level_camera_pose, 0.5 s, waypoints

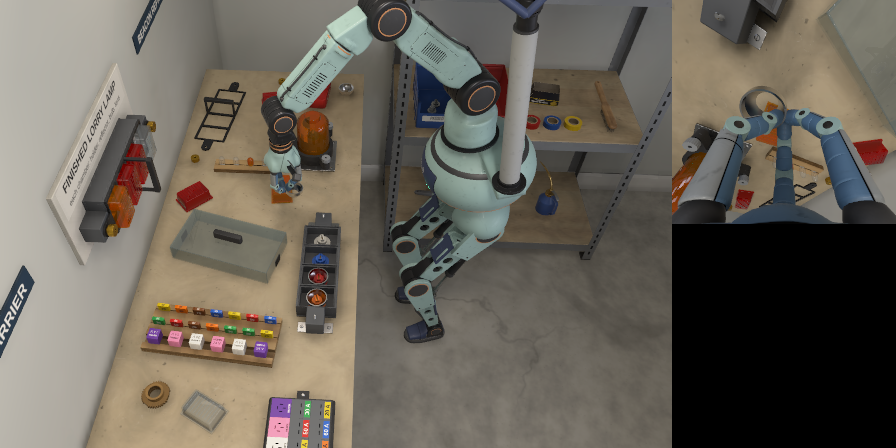R -141 1216 1190, -1 100 1, -100 -1 3, 0, tips 0 -8 146, 7 4 146, -5 4 146. Base. Camera 1323, 0 76 65, 100 0 0
R465804547499600501400499503000t500500500i500500500m500500500 B500500500

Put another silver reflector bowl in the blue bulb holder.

R476806519500600501400500500000t500511494i489493493m510490493
